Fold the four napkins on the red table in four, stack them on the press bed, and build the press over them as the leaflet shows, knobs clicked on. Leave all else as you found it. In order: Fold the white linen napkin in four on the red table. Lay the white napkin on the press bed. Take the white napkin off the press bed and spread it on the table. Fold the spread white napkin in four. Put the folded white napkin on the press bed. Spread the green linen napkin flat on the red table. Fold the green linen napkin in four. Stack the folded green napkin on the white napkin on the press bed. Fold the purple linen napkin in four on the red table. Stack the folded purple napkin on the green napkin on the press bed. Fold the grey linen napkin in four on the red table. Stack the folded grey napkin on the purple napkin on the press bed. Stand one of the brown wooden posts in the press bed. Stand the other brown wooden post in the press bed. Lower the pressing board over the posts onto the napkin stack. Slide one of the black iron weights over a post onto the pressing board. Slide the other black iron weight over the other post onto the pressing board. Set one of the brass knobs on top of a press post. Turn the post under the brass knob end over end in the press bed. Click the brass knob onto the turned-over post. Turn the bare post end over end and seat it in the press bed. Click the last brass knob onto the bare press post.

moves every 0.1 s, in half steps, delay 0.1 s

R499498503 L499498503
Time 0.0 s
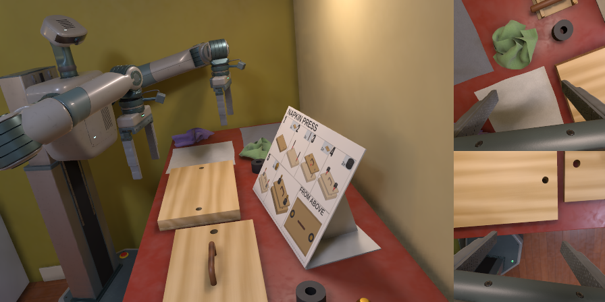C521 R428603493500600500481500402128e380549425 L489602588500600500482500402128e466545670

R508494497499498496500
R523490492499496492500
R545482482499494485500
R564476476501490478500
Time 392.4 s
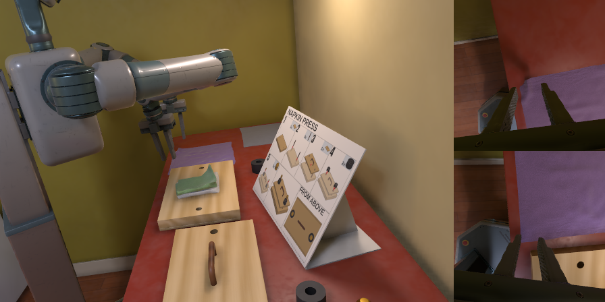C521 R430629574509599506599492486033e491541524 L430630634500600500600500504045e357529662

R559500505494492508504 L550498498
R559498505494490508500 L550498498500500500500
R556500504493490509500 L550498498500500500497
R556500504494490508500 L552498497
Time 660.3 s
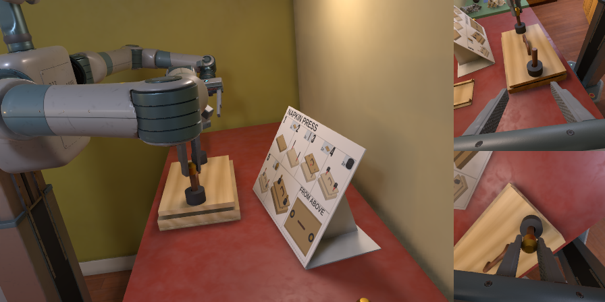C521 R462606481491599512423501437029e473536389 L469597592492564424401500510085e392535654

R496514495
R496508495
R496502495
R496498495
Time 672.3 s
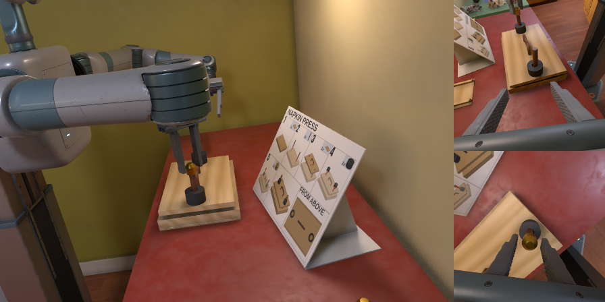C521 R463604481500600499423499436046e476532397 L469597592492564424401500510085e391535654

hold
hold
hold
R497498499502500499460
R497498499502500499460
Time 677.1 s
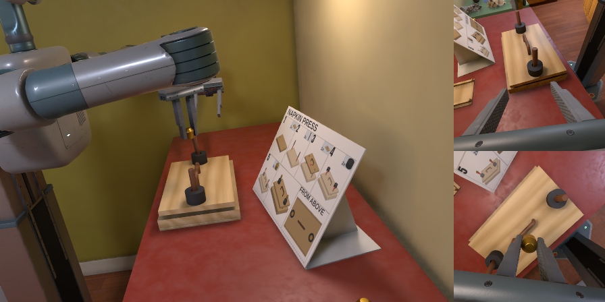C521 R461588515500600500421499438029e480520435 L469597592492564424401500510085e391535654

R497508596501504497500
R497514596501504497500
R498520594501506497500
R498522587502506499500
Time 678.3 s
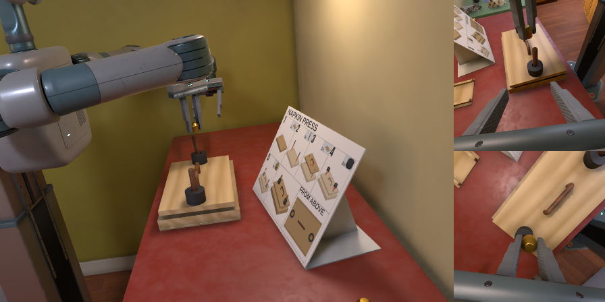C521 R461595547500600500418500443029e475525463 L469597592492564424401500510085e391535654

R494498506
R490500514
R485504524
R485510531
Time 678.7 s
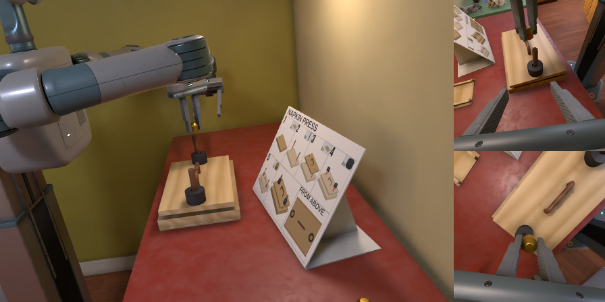C521 R460596549500600500418500443029e474525466 L469597592492564424401500510085e391535654

R487514530
R488516525502500499500
R491514518
R493512511
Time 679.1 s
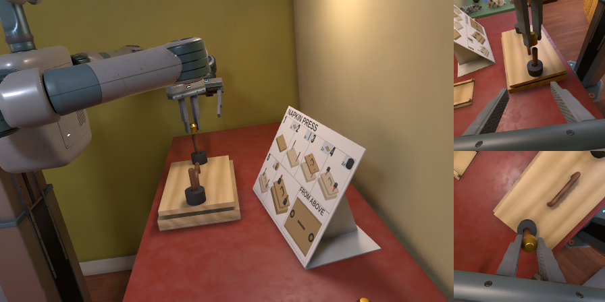C521 R459598554500600500418500443029e473527470 L469597592492564424401500510085e391535654

R496508506
hold
hold
hold
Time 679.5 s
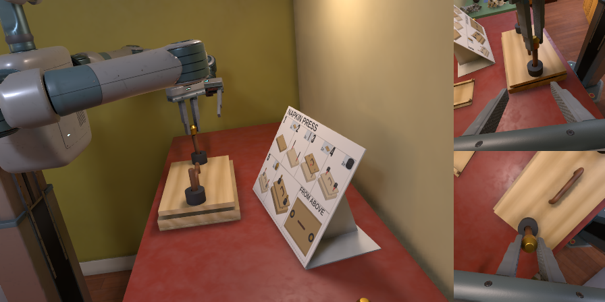C521 R458600555500600501418501443029e472528471 L469597592492564424401500510085e391535654

hold
R499500498
R499502498
R499504498
R497506499
R497506499
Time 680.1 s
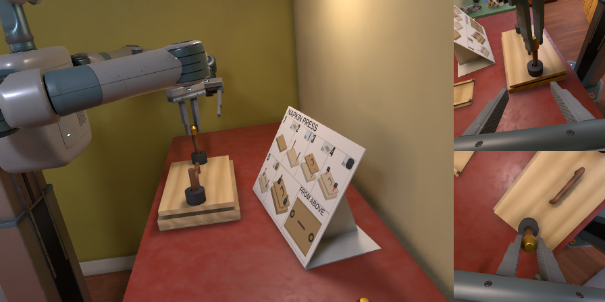C521 R458601555500600501418501443029e472528471 L469597592492564424401500510085e391535654

R497508497
R499508496
R499508496
R499506498
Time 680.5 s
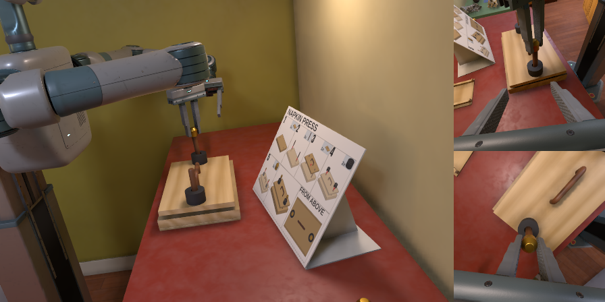C521 R458602555500600501418501443029e472529471 L469597592492564424401500510085e391535654

R501504497
R503502497
R505502496
R505502496
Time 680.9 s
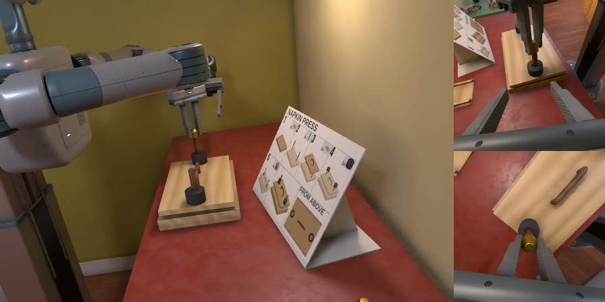C521 R459603555500600501418501443029e472530471 L469597592492564424401500510085e391535654

hold
hold
R499498498
hold
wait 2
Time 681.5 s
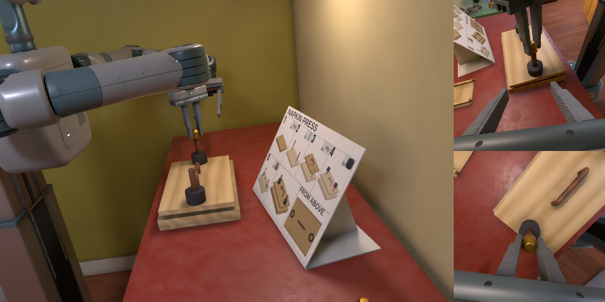C521 R460604555500600501418500443029e473530471 L469597592492564424401500510085e391535654

R497500499
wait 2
R499500498
R499500496
hold
R499500496
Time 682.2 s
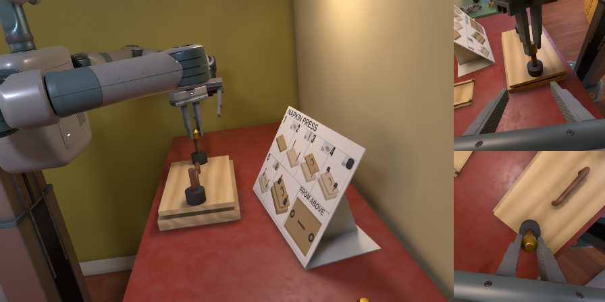C521 R460604555500600501418500443029e473530471 L469597592492564424401500510085e391535654

hold
hold
R497498499
hold
hold
R499500498
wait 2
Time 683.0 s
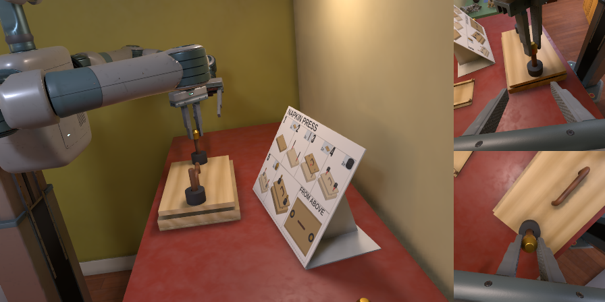C521 R460604555500600501418500443029e473531471 L469597592492564424401500510085e391535654

hold
R497500497
R497502497
hold
hold
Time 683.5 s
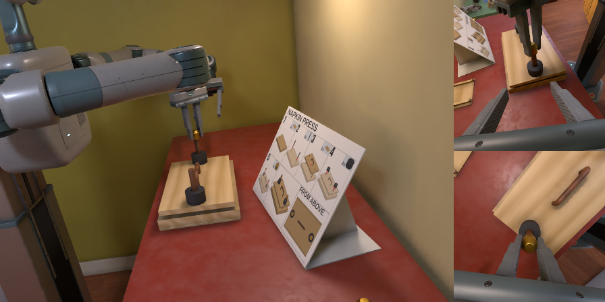C521 R460605555500600501418501443029e473531471 L469597592492564424401500510085e391535654

hold
hold
R499500498
hold
hold
R497502499
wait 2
R499504496
R499506496
hold
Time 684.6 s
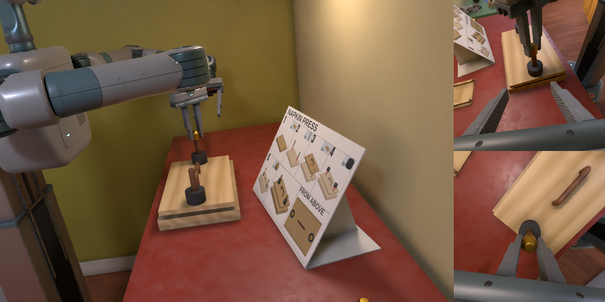C521 R460605555500600501418501443029e473531471 L469597592492564424401500510085e391535654

hold
hold
R499508498
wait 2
R497510497
R499514496
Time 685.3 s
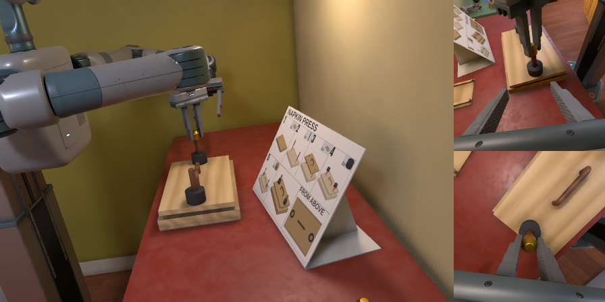C521 R460605555500600501418501443029e472531471 L469597592492564424401500510085e391535654

R499520496
R499524496
R499526496
R499528496
hold
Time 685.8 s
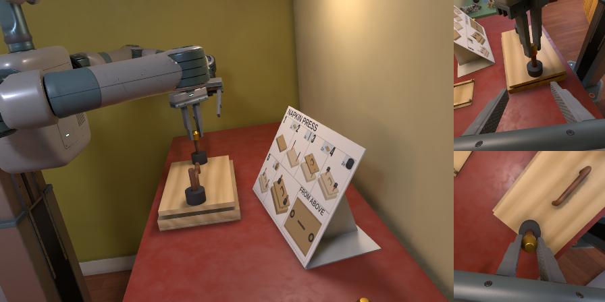C521 R460605555501600501418501443029e472531471 L469597592492564424401500510085e392535654

R499530498
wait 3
R499528496
hold
hold
R499530496
hold
hold
R499528496
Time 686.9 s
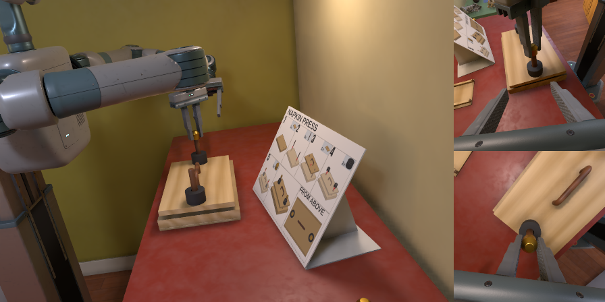C521 R460605556501600501418501443029e472531471 L469597592492564424401500510085e392535654

hold
R499530496
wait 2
R499508496
R499516496
R498514494
R498510494
R498506494
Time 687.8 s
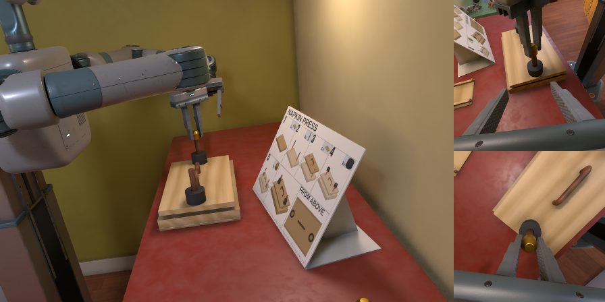C521 R460605556500600501418501443029e472531471 L469597592492564424401500510085e391535654

R499502496
R499500496
hold
hold
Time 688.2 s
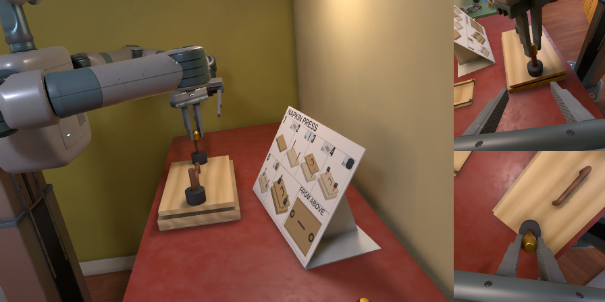C521 R460605555500600501418501443029e473531471 L469597592492564424401500510085e391535654

hold
R499498496
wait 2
R497496499
hold
R497494499
hold
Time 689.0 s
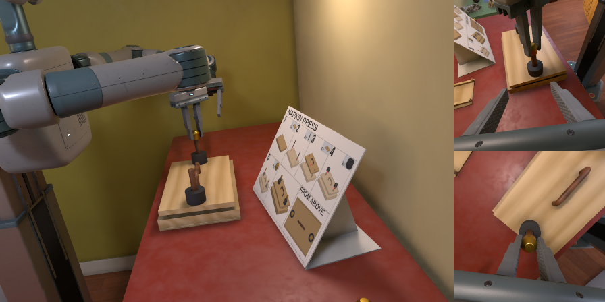C521 R460605555500600501418500443029e472531471 L469597592492564424401500510085e391535654

hold
hold
hold
R499496496
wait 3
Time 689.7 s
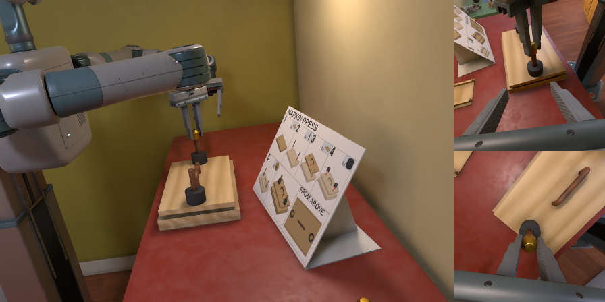C521 R460604555500600501418501443029e473531471 L469597592492564424401500510085e391535654

hold
R497496499
R497492499
R497490499
R497488499
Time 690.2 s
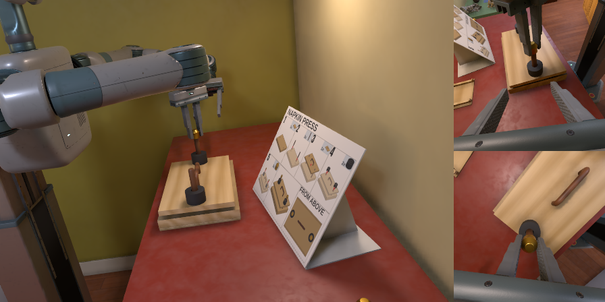C521 R460604555500600501418501443029e473530471 L469597592492564424401500510085e391535654

R497490497
R497488497
R499490496
R499488498
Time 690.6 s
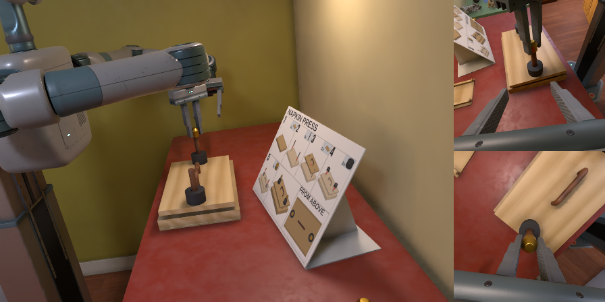C521 R460602555500600501418501443029e473529471 L469597592492564424401500510085e391535654

R499490498
R497490499
hold
R497494497
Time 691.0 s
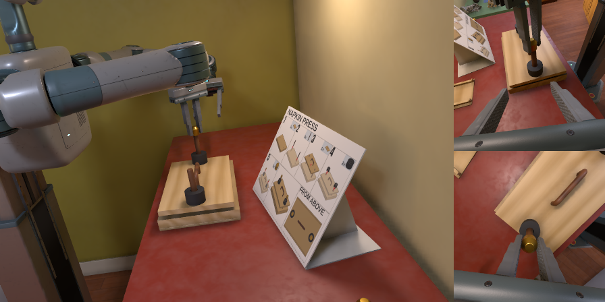C521 R460601555500600501418501443029e472528471 L469597592492564424401500510085e391535654

hold
hold
hold
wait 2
R497486499
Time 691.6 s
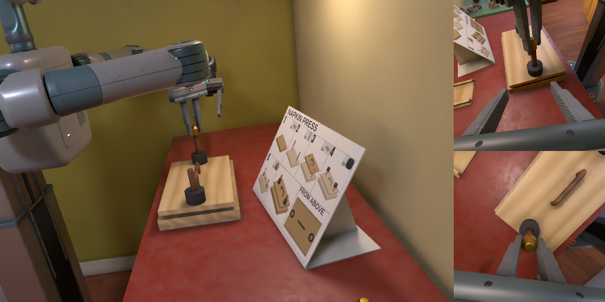C521 R460600555500600501418501443029e473528471 L469597592492564424401500510085e391535654

R497474499
R497466499
R497462499
R497462497
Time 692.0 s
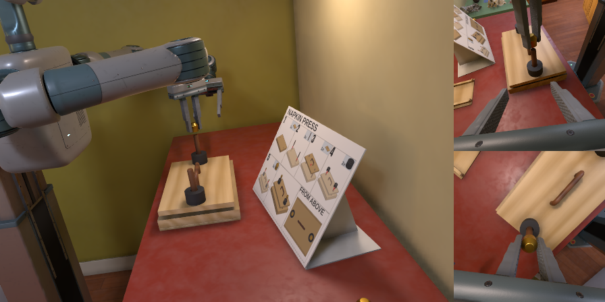C521 R460596555500600501418501443029e472526471 L469597592492564424401500510085e391535654

R497464497
R499474496
hold
hold
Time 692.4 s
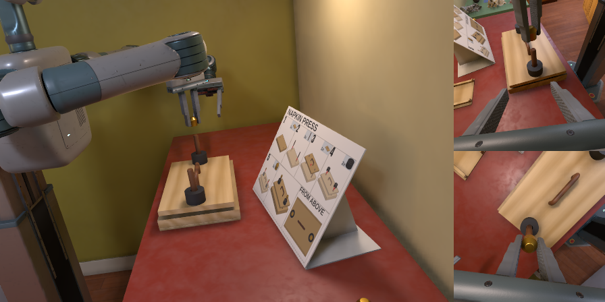C521 R460592555500600501418501443029e472523471 L469597592492564424401500510085e391535654

hold
hold
R496512499
R496526499
R496540499
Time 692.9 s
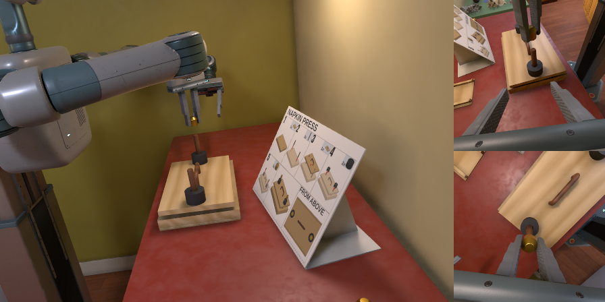C521 R460593555500600501418500443029e472524471 L469597592492564424401500510085e391535654

R497542499
R499536498
R497528497
R497524497
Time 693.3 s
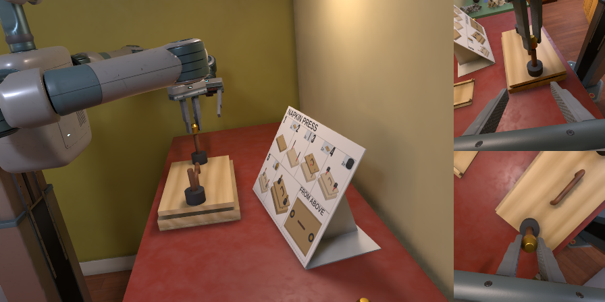C521 R460600555500600500418500443029e472528471 L469597592492564424401500510085e391535654

R497520497
R499520498
R499520498
R497524499
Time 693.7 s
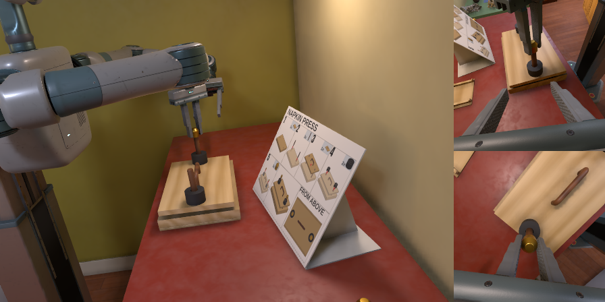C521 R460604555500600501418501443029e472530471 L469597592492564424401500510085e391535654

R497524497
R497524497
R499528496
hold
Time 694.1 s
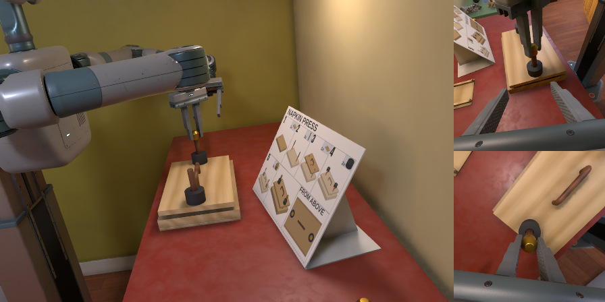C521 R459605555501600501418501443029e472531471 L468597592492564424401500510085e391535654

hold
hold
hold
hold
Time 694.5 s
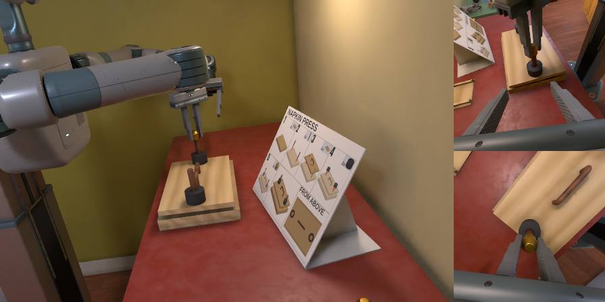C521 R459605556500600501418501443029e472531471 L469597592492564424401500510085e392535654

R499528496
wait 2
R501526496498516501500
R501524496498532501500
R501522496500544500500
R499520496500548500500
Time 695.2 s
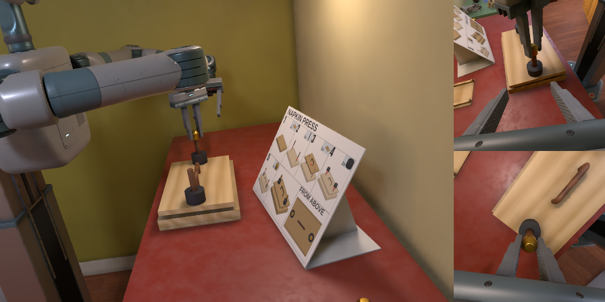C521 R460605556500600501413501451029e472531472 L469597592492564424401500510085e392535654

R499520496500540500500
R499518496500530500500
R499518496498522501500
R499518496498520501500
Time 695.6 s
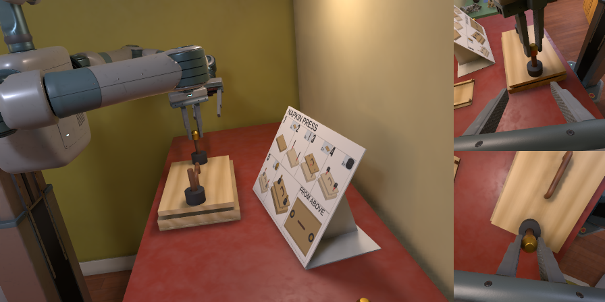C521 R459605556501600501405501470029e472531471 L469597592492564424401500510085e392535654

R500516494498518501500
R498516494500520500500
R500516494500528500500
R499516496498538501500
